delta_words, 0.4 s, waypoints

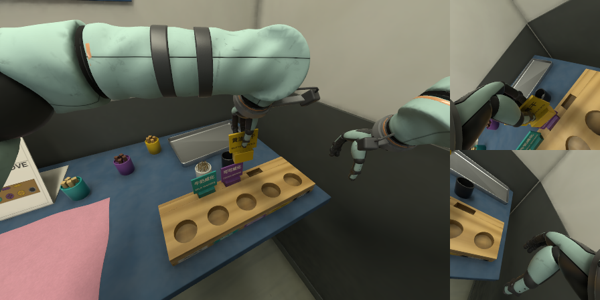R 282 271 295, 0 100 0, 5 0 100, 70, tips 12 -2 104, 18 80 105, 4 81 106. L 37 216 317, 0 100 -2, 35 -1 -94, 0, tips 13 -31 105, 19 -43 104, 4 -44 104. Base. Camera 412, -1 61 80, 100 2 0

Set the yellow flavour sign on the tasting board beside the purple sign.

R right 3 tipaway 0 close 1t500500500i500500500m500501500 L right 46 down 36 away 55 tipaway 1 ccw 8 open 1t500486495i498507497m499506498 B500500500
